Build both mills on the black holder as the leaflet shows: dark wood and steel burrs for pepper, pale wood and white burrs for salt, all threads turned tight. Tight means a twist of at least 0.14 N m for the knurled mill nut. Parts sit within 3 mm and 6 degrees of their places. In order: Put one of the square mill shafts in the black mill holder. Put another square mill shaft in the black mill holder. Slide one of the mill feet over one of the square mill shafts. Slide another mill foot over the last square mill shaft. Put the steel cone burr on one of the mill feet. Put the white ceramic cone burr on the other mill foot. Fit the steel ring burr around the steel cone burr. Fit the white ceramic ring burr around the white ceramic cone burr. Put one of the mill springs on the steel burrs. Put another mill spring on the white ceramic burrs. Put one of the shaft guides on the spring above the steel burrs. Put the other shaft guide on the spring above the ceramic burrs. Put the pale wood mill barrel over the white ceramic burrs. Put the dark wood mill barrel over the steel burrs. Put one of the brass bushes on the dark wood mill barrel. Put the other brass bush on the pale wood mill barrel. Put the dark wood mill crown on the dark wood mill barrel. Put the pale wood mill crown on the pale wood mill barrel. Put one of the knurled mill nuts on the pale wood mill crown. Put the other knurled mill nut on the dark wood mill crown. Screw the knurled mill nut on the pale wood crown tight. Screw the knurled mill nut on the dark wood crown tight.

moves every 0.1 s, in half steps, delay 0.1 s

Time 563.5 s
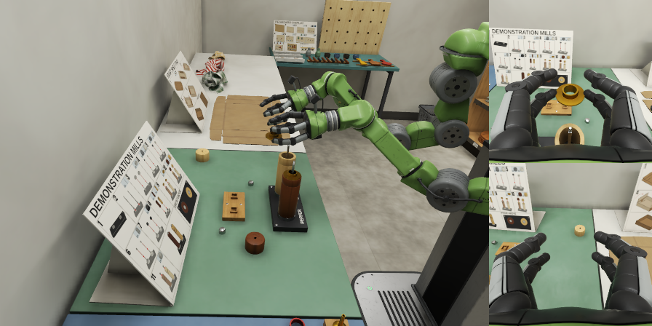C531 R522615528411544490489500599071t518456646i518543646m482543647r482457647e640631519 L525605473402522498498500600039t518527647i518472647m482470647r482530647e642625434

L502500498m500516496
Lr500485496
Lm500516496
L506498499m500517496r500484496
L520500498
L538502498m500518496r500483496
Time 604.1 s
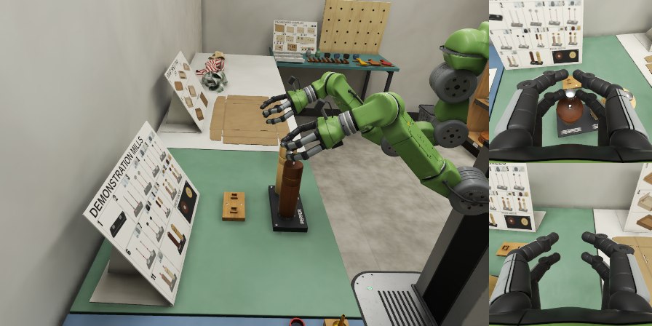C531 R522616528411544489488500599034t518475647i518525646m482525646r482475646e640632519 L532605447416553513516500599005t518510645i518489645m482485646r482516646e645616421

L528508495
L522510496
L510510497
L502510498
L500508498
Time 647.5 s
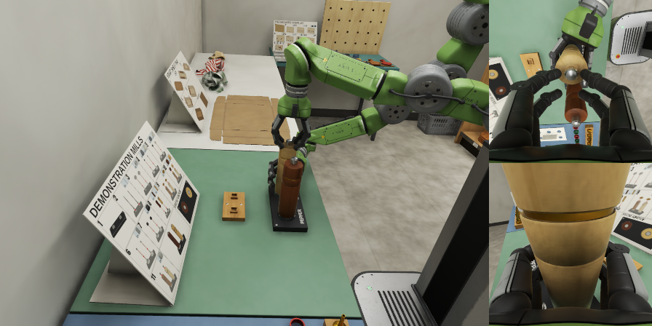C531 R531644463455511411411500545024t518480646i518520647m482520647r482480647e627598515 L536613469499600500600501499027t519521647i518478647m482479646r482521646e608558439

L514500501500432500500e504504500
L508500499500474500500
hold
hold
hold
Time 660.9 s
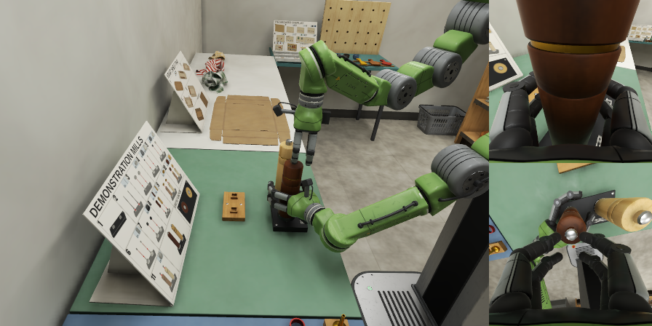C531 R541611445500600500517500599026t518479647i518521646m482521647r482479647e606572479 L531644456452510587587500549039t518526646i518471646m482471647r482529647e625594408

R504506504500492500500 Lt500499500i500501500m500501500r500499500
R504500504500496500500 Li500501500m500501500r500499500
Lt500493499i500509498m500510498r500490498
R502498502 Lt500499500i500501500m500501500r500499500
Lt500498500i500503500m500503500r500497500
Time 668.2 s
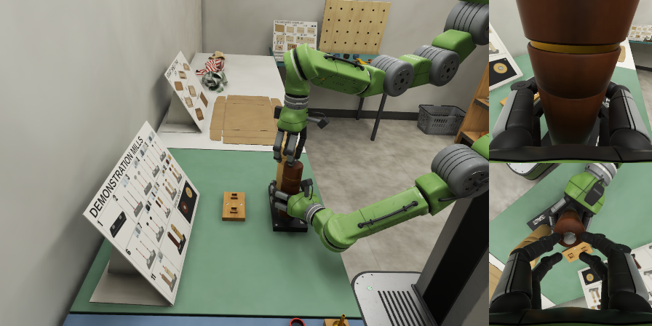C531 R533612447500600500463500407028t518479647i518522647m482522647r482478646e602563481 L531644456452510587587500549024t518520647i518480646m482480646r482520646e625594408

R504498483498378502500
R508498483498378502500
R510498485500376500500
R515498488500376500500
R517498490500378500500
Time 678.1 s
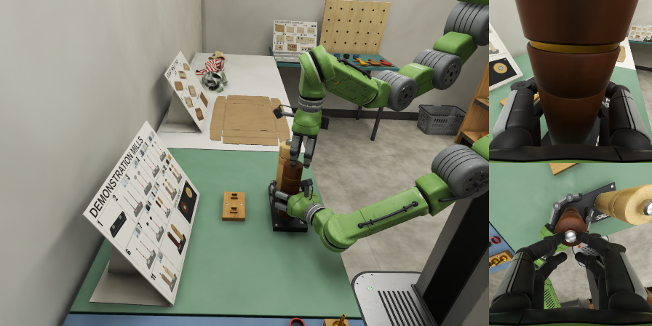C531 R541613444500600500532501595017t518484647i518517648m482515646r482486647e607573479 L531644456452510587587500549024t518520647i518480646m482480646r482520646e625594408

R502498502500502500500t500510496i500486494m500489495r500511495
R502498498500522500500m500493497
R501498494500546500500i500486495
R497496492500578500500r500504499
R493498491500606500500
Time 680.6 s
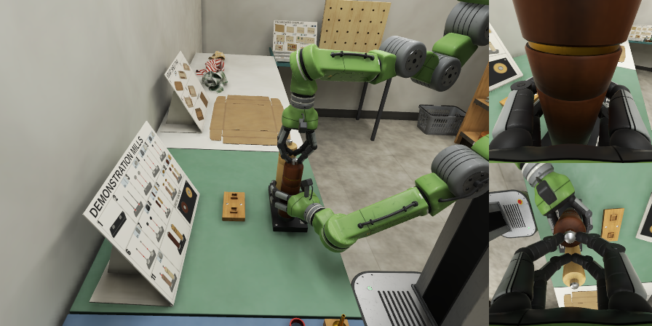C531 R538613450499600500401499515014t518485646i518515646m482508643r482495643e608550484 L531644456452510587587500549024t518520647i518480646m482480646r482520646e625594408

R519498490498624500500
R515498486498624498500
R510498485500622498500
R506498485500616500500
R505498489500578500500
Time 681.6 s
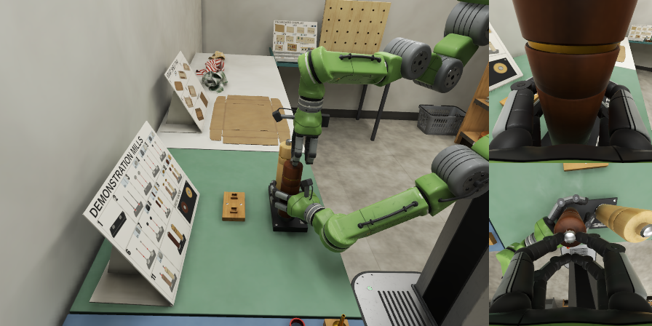C531 R541613445500600500504500600014t518485646i518515646m482508643r482495643e610551482 L531644456452510587587500549024t518520647i518480646m482480646r482520646e625594408

Rt499500500i500501500m500501500r500499500
Rt500499500m500501500r500499500
Rt500498500i500501500m500502500r500498500
R502498502t500497500i500501500m500502500r500497500
Rt500495500i500505500m500506501r500493501
Rm500508502r500489502
Rt500498500m500508502r500490502
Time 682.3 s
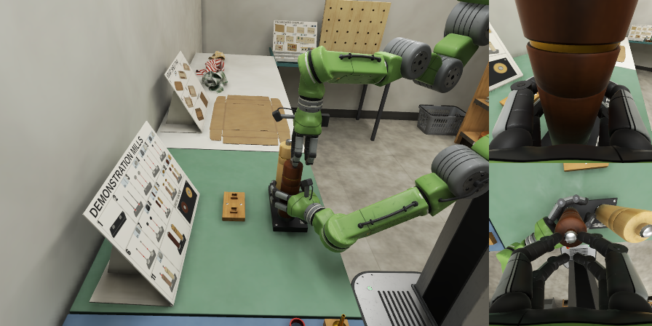C531 R541613445500600500504500600024t518479647i518519647m482513644r482489644e610551482 L531644456452510587587500549024t518520647i518480646m482480646r482520646e625594408

Rm500506502r500492502
R504498502500496500500m500504501e498508500
R503498508500456500500m500503501r500497501e498524504 Le498500500
R500498516500410500500
R496496521500384500500
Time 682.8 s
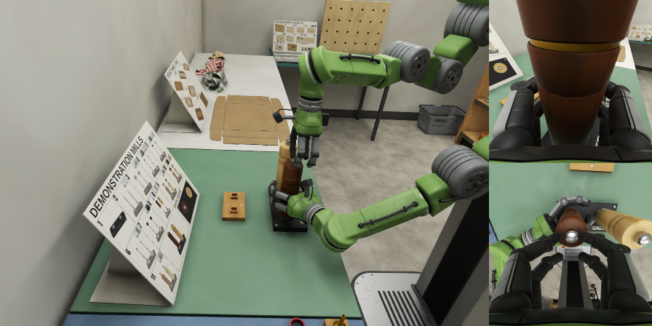C531 R541613446500600500483500599028t518478647i518522647m482521647r482479646e610553482 L531644455452510587587500549024t518520647i518480646m482480646r482520646e626595408

R494498519500378500500
R490500515500378500500
R487498511500378500500
R485498508500378500500
R485498506500378500500
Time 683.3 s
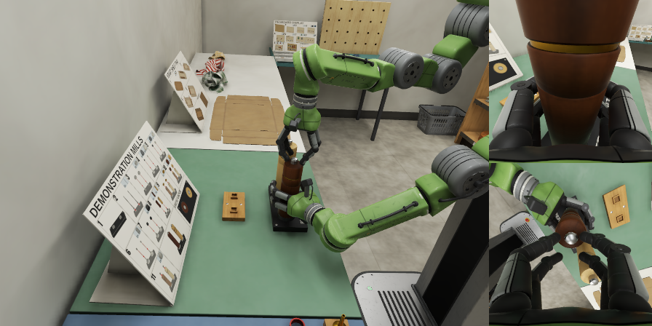C531 R538613450500600500404500529028t518478647i518522647m482521647r482479647e608558483 L531644456452510587587500549024t518520647i518480646m482480646r482520646e626595408

R484498500498378500500
R485498496498378500500
R487498493500378502500
R489498489500378502500
R493498487500380502500
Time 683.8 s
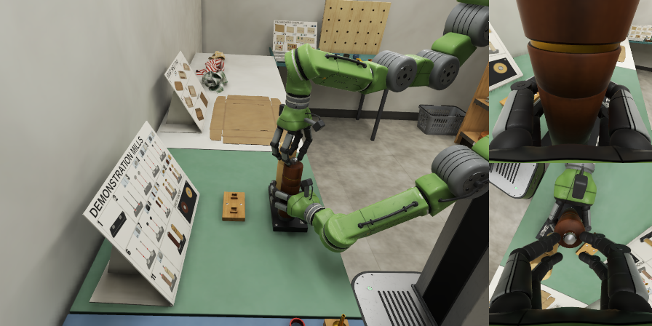C531 R534613449500600500431500427028t518478647i518522647m482521647r482479647e604560482 L531644456452510587587500549024t518520647i518480646m482480646r482520646e626595408

R496498484500380502500
R500498484500378500500
R504498483500376500500
R508498483500376500500
R512498485500378502500
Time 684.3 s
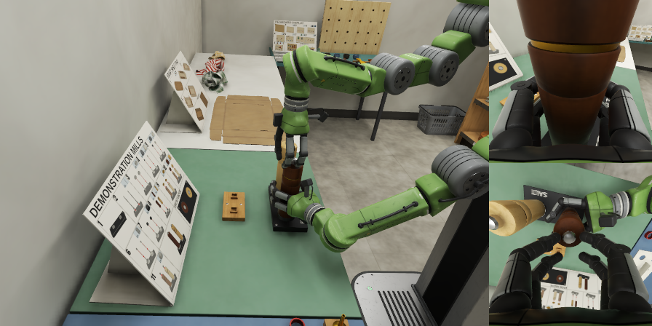C531 R533613444500600500534500406028t518478647i518522647m482521647r482479647e601561479 L531644456452510587587500549024t518520647i518480646m482480646r482520646e626595408

R517498488500378502500
R519498492500380500500
R522498496500378500500
R522498500500378500500
R521498504500378500500
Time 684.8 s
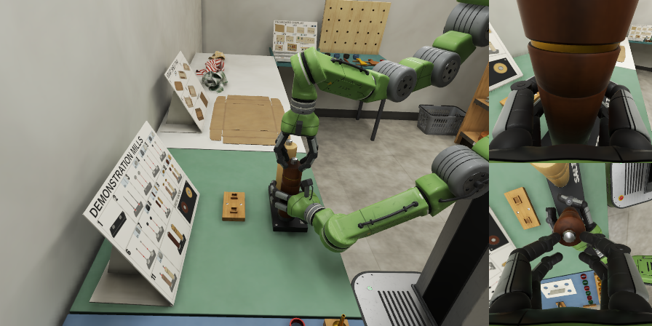C531 R536613441500600500599500489028t518478647i518522647m482521647r482479647e603566477 L531644455452510587587500549024t518520647i518480646m482480646r482520646e626595408

R521500508500378500500
R519498510500378500500
R517500512500384500500t500503500i500497500m500497500r500502500
R511498511500424500500t500505500i500494500m500495500r500505500
R507500507500468500500t500505500m500495500
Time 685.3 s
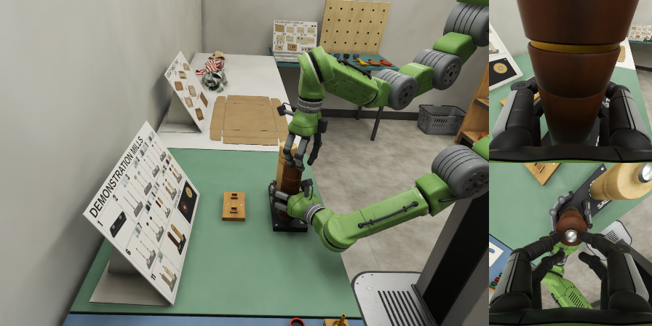C531 R541613443500600500558501581025t518480647i518520647m482520647r482480647e606572478 L531644456452510587587500549024t518520647i518480646m482480646r482520646e626595408

R502498504500494500500t500505500i500494500m500494500r500505500
Rt500505500i500495500r500505500
Rt500503498i500494497m500496498r500504498
Rt500506497i500489495m500492496r500508496
Rt500508496i500486494m500490495r500510496
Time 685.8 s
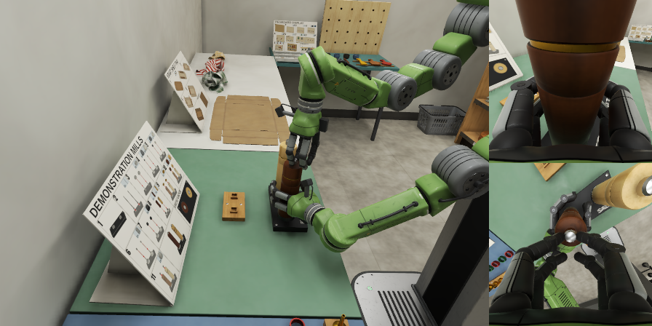C531 R541613443500600500553500585016t518484647i518516647m482512646r482487645e606573479 L531644456452510587587500549024t518520647i518480646m482480646r482520646e626595408

R502496502500502500500
R502496500500522500500t500510496i500486495m500495498r500505498
R500496496500546500500
R495498492500578500500
R489498493500606500500
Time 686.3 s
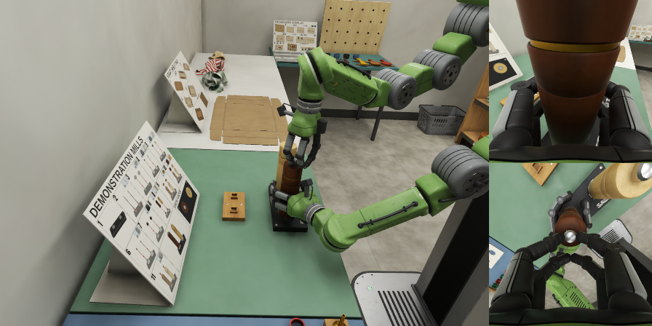C531 R540613442500600500571500571014t518485646i518515647m482506643r482494643e606571478 L531644456452510587587500549024t518520647i518480646m482480646r482520646e626595408

R485498496500620500500
R484498498500622502500
R484496502500624502500
R485496508498624500500
R487498511498622500500
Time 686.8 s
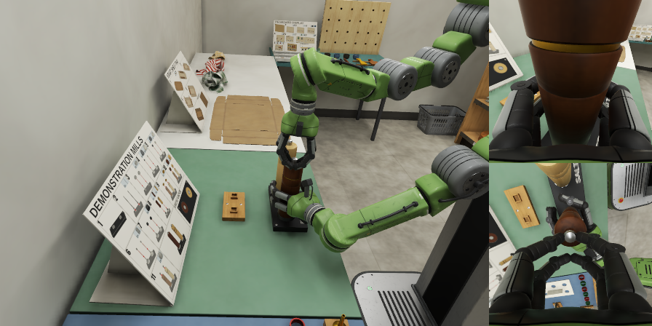C531 R535613441500600500595500470014t518485646i518515647m482506643r482493643e603564477 L531644455452510587587500549024t518520647i518480646m482480646r482520646e626595408

R489498513500622500500
R492496517500624500500
R496496521500624500500
R500498520500624500500
R504498520500622500500
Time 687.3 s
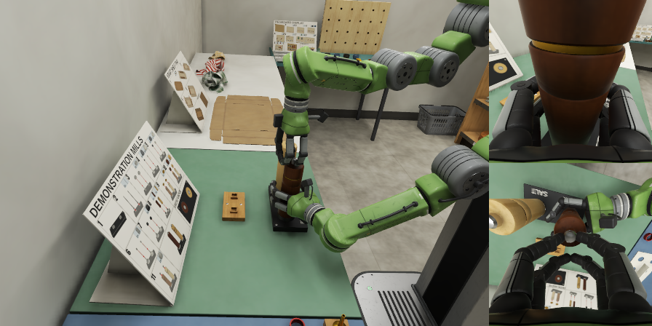C531 R532613445500600500515500401014t518485646i518515647m482506643r482493643e602558479 L531644456452510587587500549024t518520647i518480646m482480646r482520646e626595408

R508498521498622500500
R512498519498624500500
R516498516500622500500
R518498514500624500500
R519498510500622500500
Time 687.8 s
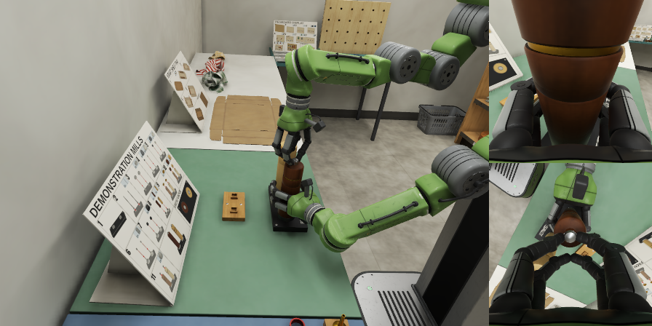C531 R534613449499600500418499443014t518485646i518515647m482506643r482493643e605554482 L531644456452510587587500549024t518520647i518480646m482480646r482520646e626595408

R521498506500624498500
R522498502498622498500
R522498498500622500500
R521498494500624500500
R517498490500624500500
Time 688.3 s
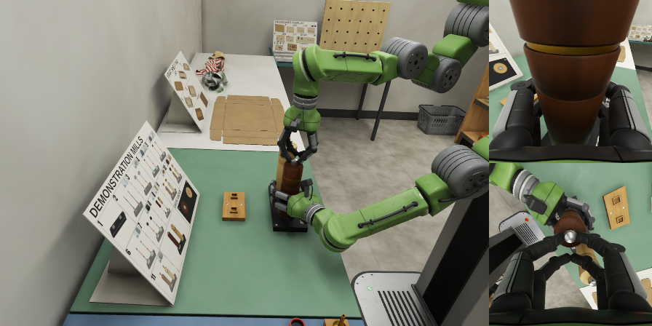C531 R539613449500600500412500548014t518485646i518515647m482506643r482493643e609551484 L531644456452510587587500549024t518520647i518480646m482480646r482520646e626595408

R515498486500624500500
R510498485500618500500
R507498489498578500500
R504498498498532500500
Rt501508498i499488496m500498500r500502500e492546497
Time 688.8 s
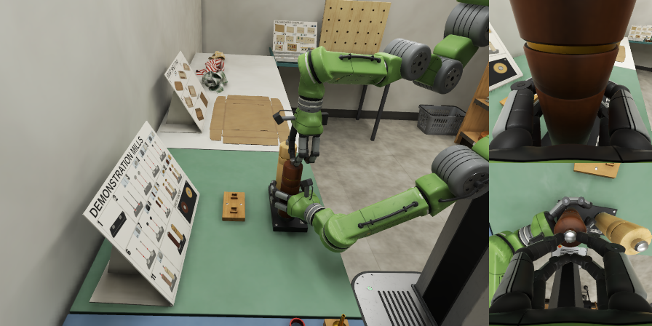C531 R541613446500600500484500599014t518485646i518515647m482506643r482493643e610552482 L531644455452510587587500549024t518520647i518480646m482480646r482520646e626595408

Rt501505499i499492497m500502501r500498501
Rt501503499i499495498m500502501r500497501
Rt500501499i500498499m500501500r500499500
Rt499500499i500499500m500499499r500501499
Rt499499499i500501500m500500499r500501499
Rt500499500i500502500m500501500r500499500
Rt500498500i500502500m500503500r500498500
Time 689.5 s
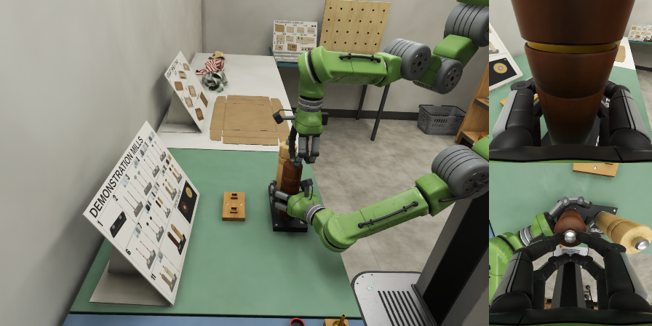C531 R541613446500600500485500599018t518483646i518517647m482508643r482492643e611552482 L531644456452510587587500549024t518520647i518480646m482480646r482520646e626595408

Rt500496500i500505500m500507501r500493501
Ri500505500m500509502r500491502
Rt501498500m500509502r500491502
Ri500501500m500507502r500493502
hold
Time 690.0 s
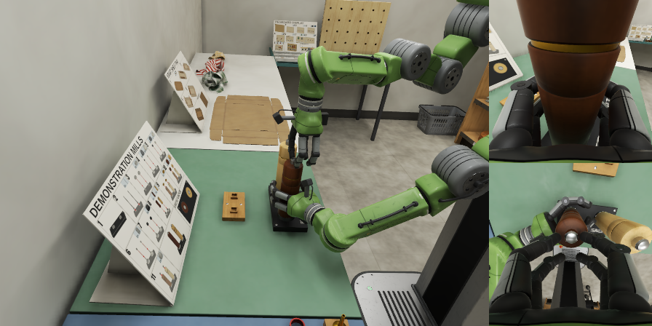C531 R541613446500600500485500599027t518479646i518522647m482517645r482482645e611552482 L531644456452510587587500549024t518520647i518480646m482480646r482520646e626595408

Rm500503501r500497501
hold
hold
R501496508500452500500e494540501 Le496496500
R498496516500404500500
R494500521500382500500
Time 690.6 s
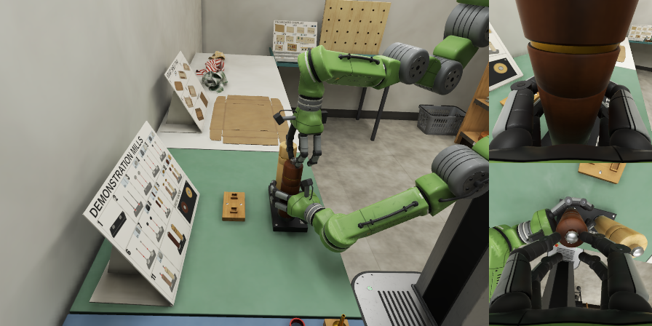C531 R541613447500600500463500593027t519479646i518522647m482521646r482479646e610554482 L531644455452510587587500549024t518520647i518480646m482480646r482520646e625594408

R490496517500382502500
R487500513500382502500
R487498507500382500500
R484498504502382500500
R484498502500382500500
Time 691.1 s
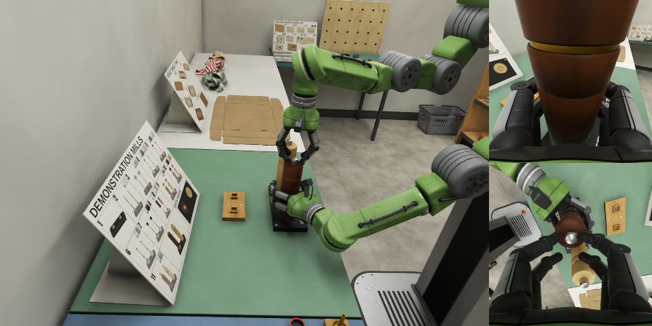C531 R538613450500600500401500512027t519479646i518522647m482521646r482479646e608560483 L531644456452510587587500549024t518520647i518480646m482480646r482520646e625594408

R486498498500380500500
R487498493500380502500
R489498489500382502500
R493498489500382500500
R495498487500382500500
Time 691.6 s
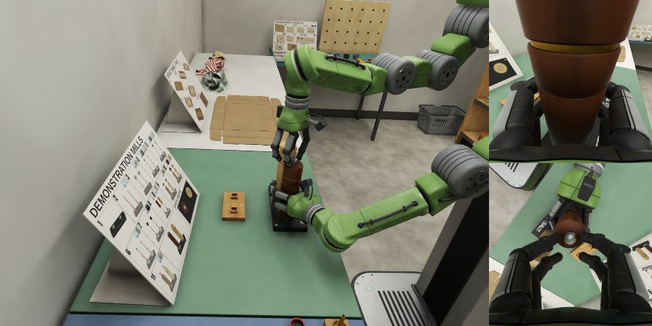C531 R533613448500600500443500418027t519479646i518522647m482521646r482479646e603562481 L531644456452510587587500549024t518520647i518480646m482480646r482520646e625594408

R498498484500382502500
R502498484498382502500
R508498483500382500500
R510498485500380500500
R515498486500380500500
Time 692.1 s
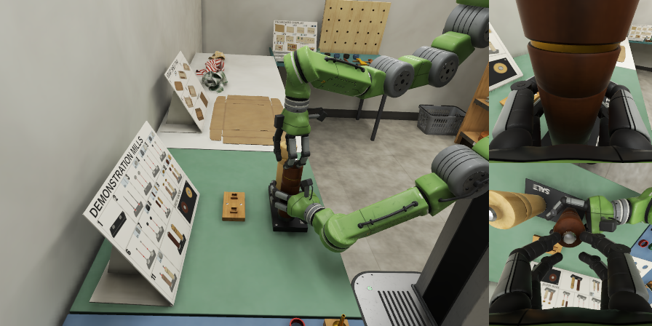C531 R533613443500600500545500411027t519479646i518522647m482521646r482479646e601563479 L531644456452510587587500549024t518520647i518480646m482480646r482520646e625594408

R517498490500382500500
R519498494500382502500
R520498498500382500500
R520500502500388500500
R514498502500428500500
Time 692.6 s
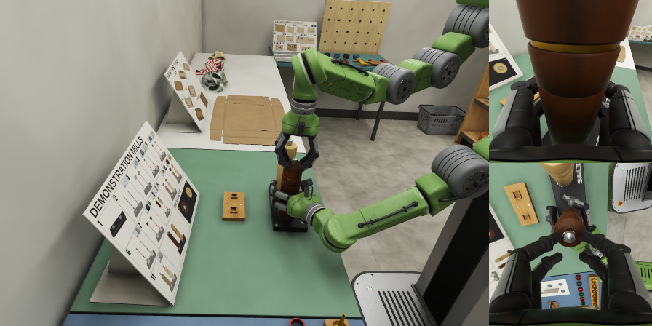C531 R537613441500600500600500497027t519479646i518522647m482521646r482479646e603567477 L531644456452510587587500549024t518520647i518480646m482480646r482520646e625594408

hold
R502498502500496500500
R502498502
hold
hold
R504498504
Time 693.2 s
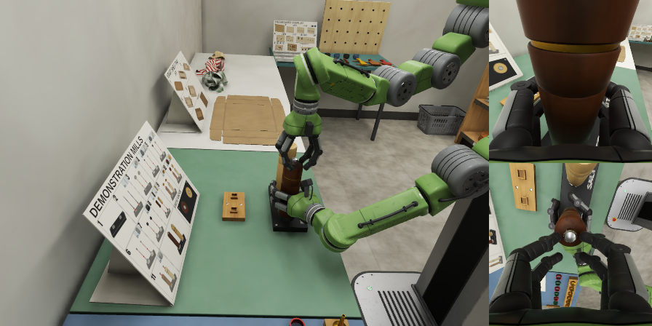C531 R538613441500600500598500519027t519479646i518522647m482521646r482479646e604569477 L531644456452510587587500549024t518520647i518480646m482480646r482520646e625594408

R505498506t500502500i500497500m500498500r500503500
Rt500504500i500494500m500496500r500505500
Rt500504500
R502498502t500504500i500494499m500496500r500505500
Rt500504500m500496500r500505500
Rt500499500i500499500m500496500
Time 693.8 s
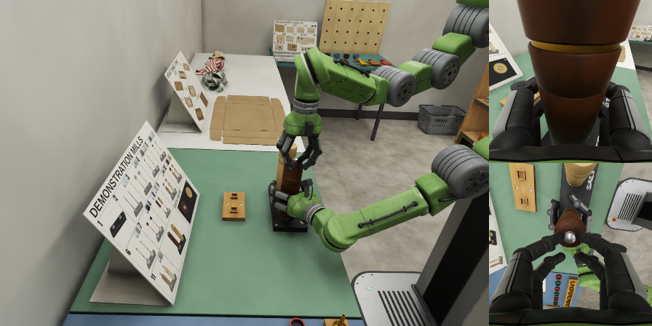C531 R538613441500600500598500519018t519483646i518516647m482517646r482484647e604569477 L531644456452510587587500549024t518520647i518480646m482480646r482520646e625594408

Rt500504498i500492497m500494498r500506497
Rt500514494i500478491m500482492r500518491
Rt500523489i500468483m500472484r500528484
Rt500524488i500468482m500476486r500524486
Rt500524488i500467481m500477486r500523486
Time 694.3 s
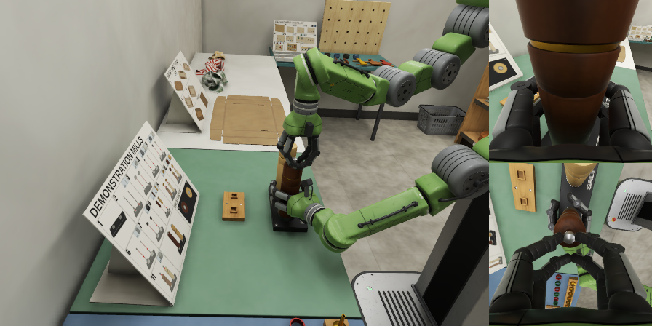C531 R538613441500600500598500519013t519484646i518513646m482506643r482495642e604569477 L531644456452510587587500549024t518520647i518480646m482480646r482520646e625594408

Rt500525487i500466479m500476485r500524485
R504494502500502500500i500465479
R500494502500516500500
R498494502500532502500
R494496503500552502500
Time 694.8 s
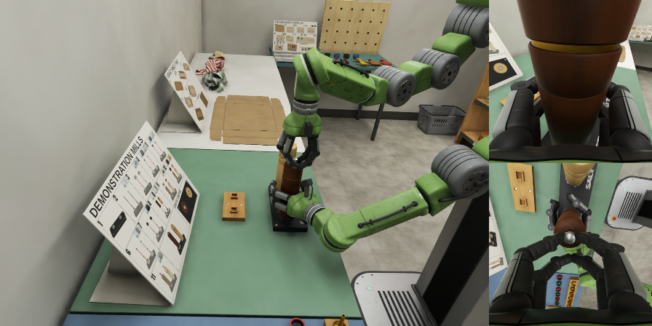C531 R538613441500600500599500514013t519485646i518513646m482506643r482496642e604569477 L531644456452510587587500549024t518520647i518480646m482480646r482520646e625594408

R492496503500570500500
R491494507500592500500
R489494509500608500500
R487496513500616500500
R490494515500618500500
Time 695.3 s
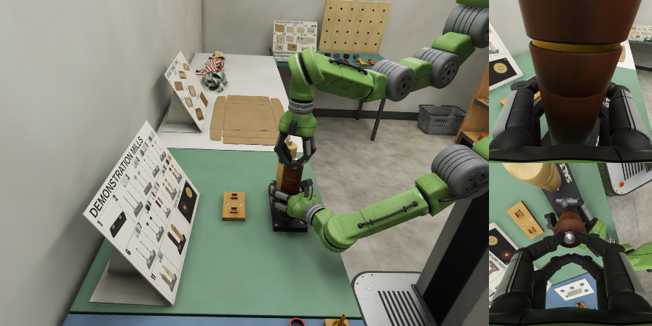C531 R535613442500600500585500447012t519485646i518513646m482506643r482496642e602564478 L531644455452510587587500549024t518520647i518480646m482480646r482520646e625594408

R494494519500618500500e497486508
R498494520500618502500e495494511
R502494520500618500500
R506496519500618500500
R510494519500618500500
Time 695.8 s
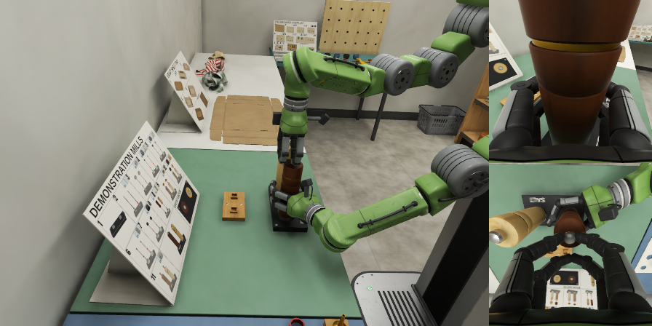C531 R532613446500600500494500400013t519485646i518513646m482506643r482496642e602561480 L531644456452510587587500549024t518520647i518480646m482480646r482520646e625594408

R514494519500618500500
R516496516498618498500
R519496512498618498500
R521494510500618498500e511496507
R521494506500616500500e510504503
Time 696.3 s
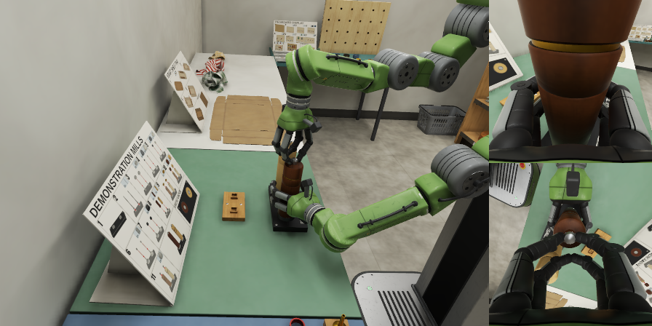C531 R535614450500600499410499457012t518485646i518513646m482506643r482496642e605558483 L531644456452510587587500549024t518520647i518480646m482480646r482520646e625594408

R520494502500610500500e508504501
R520494498500602500500e506502499
R518494496498592500500
R513494495498584500500e502500498
R512494495498572500500e500500496
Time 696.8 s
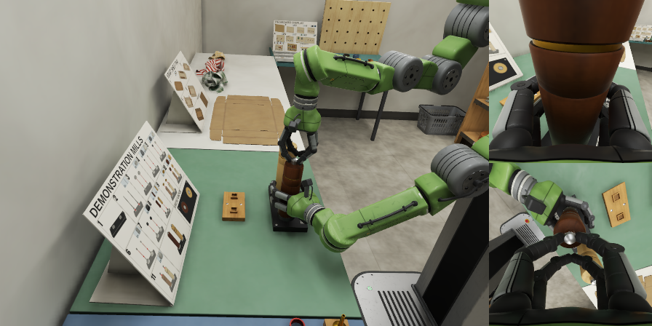C531 R539613450499600500413499549012t518485646i518513646m482506643r482496642e609560484 L531645456452510587587500549024t518520647i518480646m482480646r482520646e625594408

R510494495498562500500
R508494497500546500500
R506494497500530500500
R504494500498516500500e496502498
R504494502498502500500
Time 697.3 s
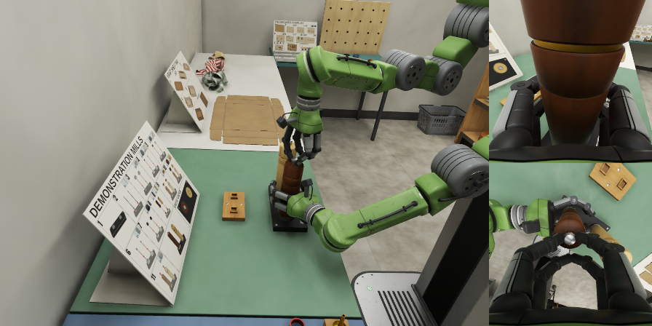C531 R541613448500600500446500584012t518485646i518514646m482506643r482496642e610559483 L531644456452510587587500549024t518520647i518480646m482480646r482520646e625594408

R501494506500472500500
R497494508500446502500
R499494508500458502500
hold
R504496502498498500500
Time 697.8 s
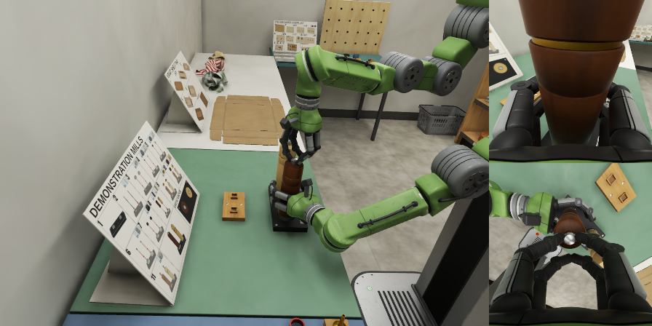C531 R540613449500600500427500569012t519485646i518513646m482506643r482496642e609561483 L531644456452510587587500549024t518520647i518480646m482480646r482520646e626594408

hold
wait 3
R504494502
R504492502
hold
hold
